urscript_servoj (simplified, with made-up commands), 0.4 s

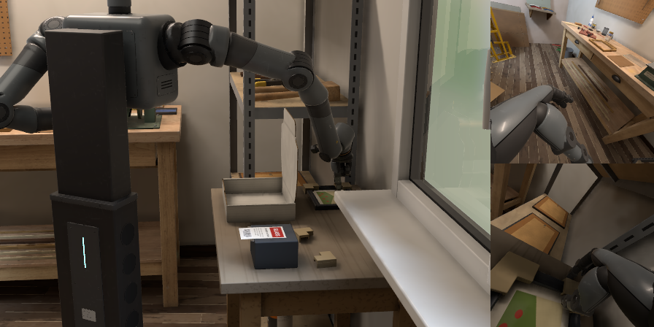R joints 51 63 -108 58 39 9 60, 608 -474 23, 3 -7 -100, 97 25 1, 15, tips 16 23 123, 25 64 125, 6 45 64, -14 43 56. L joints -52 22 -31 142 -49 -76 157, 297 296 189, 74 -1 -68, 26 -92 30, 96, tips 17 13 122, 29 -106 123, 6 -107 125, -18 -107 121. Torso joints 809. Base. Camera -1459 -1079 699, 87 41 -27, 42 -91 0
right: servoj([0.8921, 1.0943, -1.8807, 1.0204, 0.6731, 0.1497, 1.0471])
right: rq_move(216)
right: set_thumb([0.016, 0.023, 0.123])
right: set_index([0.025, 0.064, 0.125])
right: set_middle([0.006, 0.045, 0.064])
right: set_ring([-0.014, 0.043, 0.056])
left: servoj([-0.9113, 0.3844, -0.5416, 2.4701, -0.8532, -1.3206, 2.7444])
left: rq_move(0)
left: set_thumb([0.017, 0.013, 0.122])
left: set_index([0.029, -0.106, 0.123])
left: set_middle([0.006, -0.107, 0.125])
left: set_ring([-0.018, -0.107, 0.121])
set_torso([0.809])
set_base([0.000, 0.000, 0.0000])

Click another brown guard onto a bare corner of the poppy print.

right: servoj([0.8913, 1.0969, -1.8779, 1.0261, 0.6711, 0.1475, 1.0454])
right: rq_move(204)
right: set_thumb([0.016, 0.020, 0.123])
right: set_index([0.025, 0.067, 0.125])
right: set_ring([-0.013, 0.043, 0.056])
set_base([0.000, 0.000, 0.0001])
